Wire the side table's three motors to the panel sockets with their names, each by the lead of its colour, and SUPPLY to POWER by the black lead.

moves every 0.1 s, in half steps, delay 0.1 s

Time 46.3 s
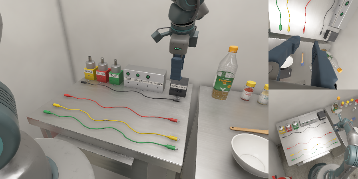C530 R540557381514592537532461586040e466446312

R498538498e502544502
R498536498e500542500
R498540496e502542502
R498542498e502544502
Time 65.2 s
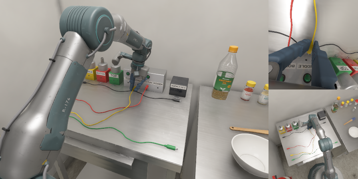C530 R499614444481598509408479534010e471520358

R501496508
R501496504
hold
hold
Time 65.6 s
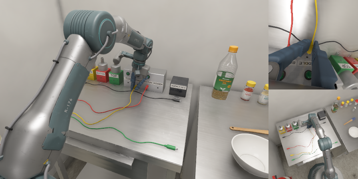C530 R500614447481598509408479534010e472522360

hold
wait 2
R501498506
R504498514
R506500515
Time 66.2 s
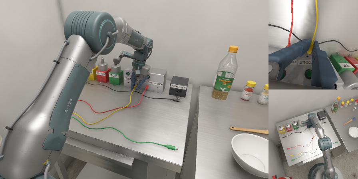C530 R501614448481598509408479534010e472522360

R506498513
R504496512
R504496512
R504496516
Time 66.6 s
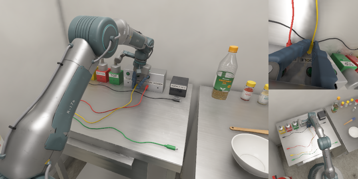C530 R502614450481598508408479534010e473525363

R504498516
R504498516
R504498516
hold
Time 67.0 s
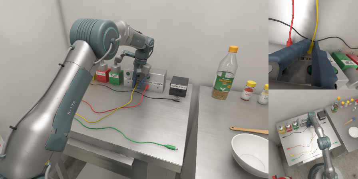C530 R502614451481598508409479535010e474527364

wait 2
R501498504
R498498500
R498498498
R498498496
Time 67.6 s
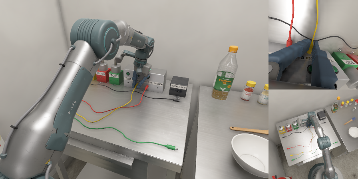C530 R502614452481598508408479534010e474527364

hold
hold
hold
R496498497
R495498495
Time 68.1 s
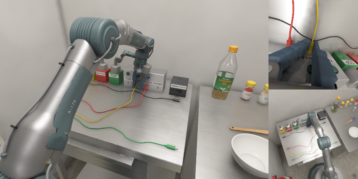C530 R502614452481598509408479534010e474526363

hold
hold
hold
R496498497500500500510
R496498497500500500507
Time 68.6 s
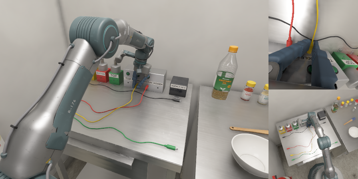C530 R502614452482598510408479534010e473526363

hold
hold
hold
hold
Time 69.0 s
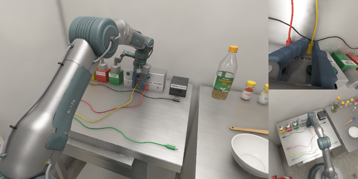C530 R502614451482598510408479534017e473526363

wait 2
R494478487
R487458475500498500500
R462444475500490500500
R433446482500480498500
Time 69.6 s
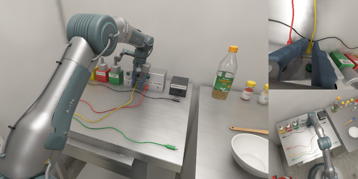C530 R501610449481598509408479534017e472523360

R413466501500464498500
R411486513500452498500
R414500523499446496500
R412500523499444496514
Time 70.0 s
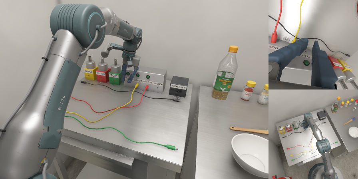C530 R487603448481598506403480516017e465519359

R412498521500444498500
R414498519500444498500
R414498521500444498500
R414498523500444498500
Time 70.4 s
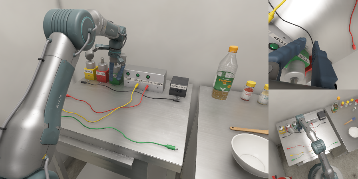C530 R468604454483599498406483471031e456522365

R414500523500444498500
R414500523502444498500
R414498521501446496500
R416498521499446496500
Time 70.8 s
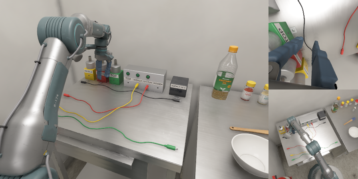C530 R450604460487599492425485435031e447527371

R413500525500444498500
R413504525500448498500
R420520524502462498500
R434540521502478498500
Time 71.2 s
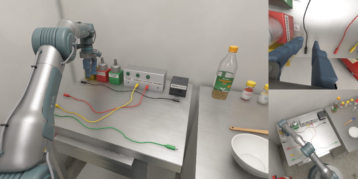C530 R432605466494599488456487411031e437536378

R461546513
R485536506
R502518500
R501508496500500502500
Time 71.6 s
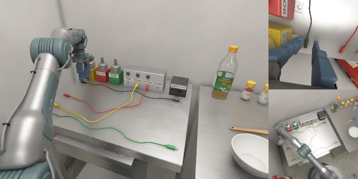C530 R422613470497599488465488407031e432544382

R501502496
hold
hold
hold
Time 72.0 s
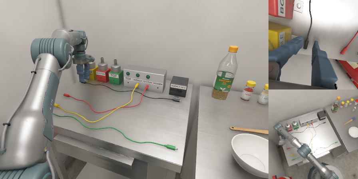C530 R422615469496599488465488407031e432544382

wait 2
R503496496
R505496495
hold
R502498498
hold
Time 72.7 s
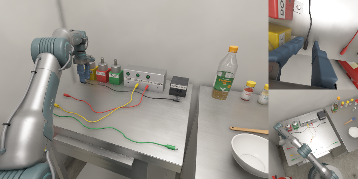C530 R423614469496599488465488407031e432543382

hold
R499506496
R499516494500498500500
R499522494
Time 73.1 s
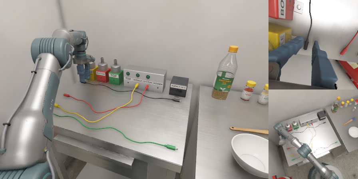C530 R423615469496599488465488407031e432543382

R499520494500498500497
R496514486496500502500
R495506480492500503494
R495498476490500503500
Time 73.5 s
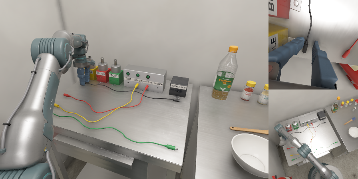C530 R423619469496599488466487407028e432544382

R495498476490500503497
R493498477492500503500
R493498477492500503497
R493498479490500503500
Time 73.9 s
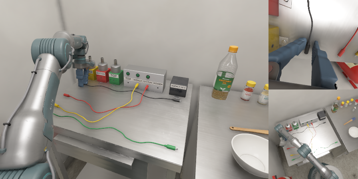C530 R421620464493598481466480408022e432544382

R496498482488500504497
R498498484487500506500
R498496484487500506497
R498500486485502506500
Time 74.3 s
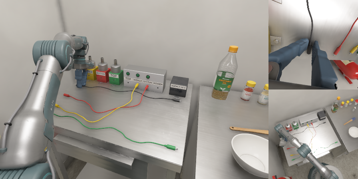C530 R420620461490596473467471410016e432547384

R496502488482502504500
R499504492488500504500
hold
R499504492
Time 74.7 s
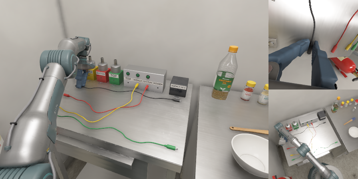C530 R419620459487592464468462413013e433556388

hold
hold
hold
R499504494498500500493
R499504494498500500493
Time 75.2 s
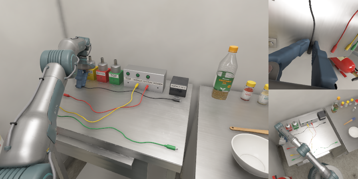C530 R419620459486592464468462413013e433555388

R499504494498500500487
hold
hold
hold
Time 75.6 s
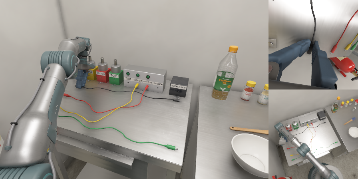C530 R419620459486592464468461414010e433556388

R500482488
R499460480500502498500
R500428472502512498500
R504410467504524498500
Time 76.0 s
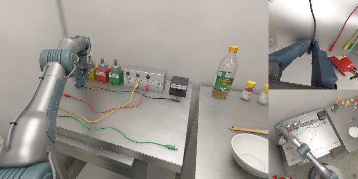C530 R419617458486592463468461414010e433552386

R515400464503538496500
R527404462503548496500
R547416460505554493500
R565430459505556493500
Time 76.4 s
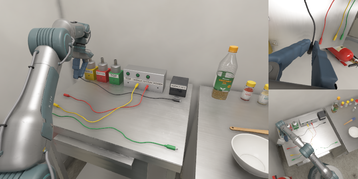C530 R422598451481593469446464424010e437532376

R582450461505556493500
R592468466503554496500
R599488469503554494500
R601500473505554493500
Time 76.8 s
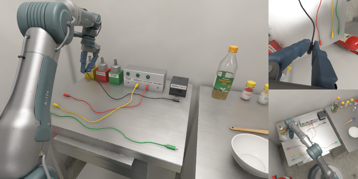C530 R437587443475595481419469451010e445516361

R601508473505554491500
R603510473505556491500
R604510475505556491500
R604510475505554493500
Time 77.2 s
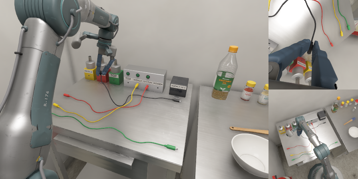C530 R459589437474596494404474487010e453508350

R604510475505554491500
R608512474505550491500
R611512472503538494500
R615512471501522496500
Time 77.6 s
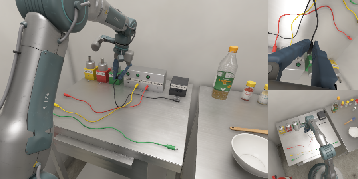C530 R478591433478597505405477521010e460505343

R617514471500510498500
R617518473
R613534481
R602550497
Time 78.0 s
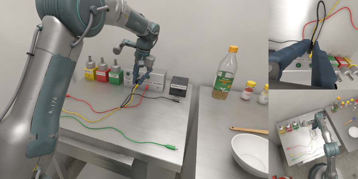C530 R503594427481598509409478534010e470508342

R578564514
R556568527
R532560528
R519544524
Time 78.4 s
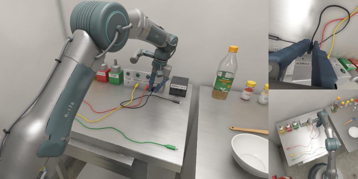C530 R523606427480598509409478534010e482518349

R511520523
R509504525
R507498521
R504498516
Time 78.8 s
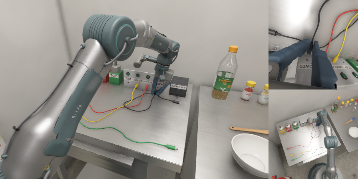C530 R528614433481598509408479534010e485524355

R501498508
R499496504
hold
hold
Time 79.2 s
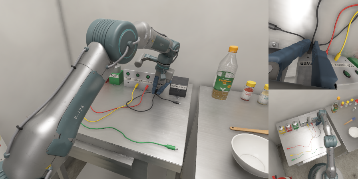C530 R529614436481598509408479534010e486527356

hold
hold
hold
R496496499
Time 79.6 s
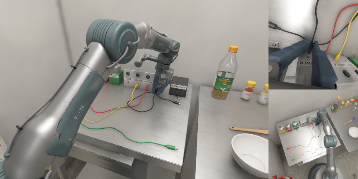C530 R529614436481598509408479534010e486527356

R494496499
hold
hold
hold
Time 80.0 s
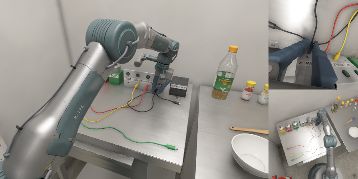C530 R528614436481598509408479534010e486527356

hold
hold
hold
hold
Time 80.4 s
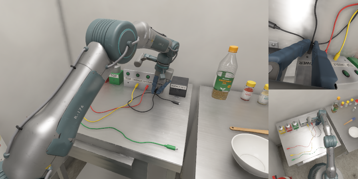C530 R528614436481598509408479534010e486527356

hold
hold
R501498504
R503498510
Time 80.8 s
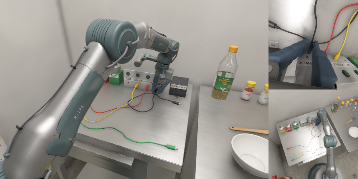C530 R528614436481598509408479534010e486527356

R503498508
R502498504
R501496504
R501496508
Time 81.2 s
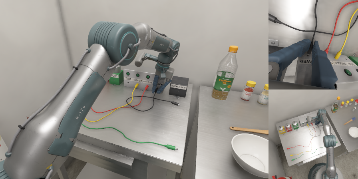C530 R529614438481598509408479534010e487529358

R501496510
R504496512
R504496512
R504496514
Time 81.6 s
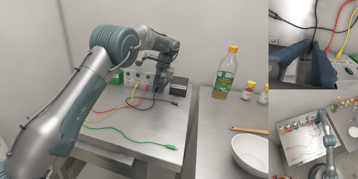C530 R530614439481598508408479534010e487531359

R504496514
R504498514
hold
R501496508
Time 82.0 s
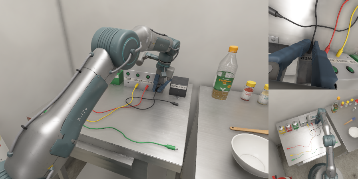C530 R530614441481598508408479534009e488533360

hold
hold
R501498504
R498498500
R498498498
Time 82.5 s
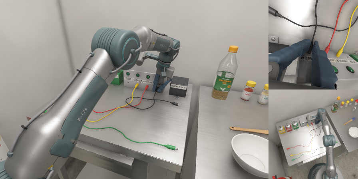C530 R530614441481598508408479534009e488533360

R498498496
hold
hold
hold
